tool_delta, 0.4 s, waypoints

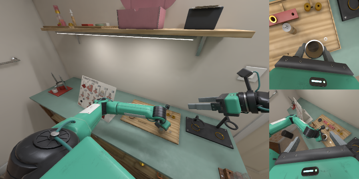R 269 272 279, -60 58 56, 78 25 57, 110. L 198 590 372, 30 92 23, 61 0 -79, 59. Base. Camera 657, 0 58 81, 100 0 0

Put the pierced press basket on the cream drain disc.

R500500500500500500500 L505500489501500500490 B500500500
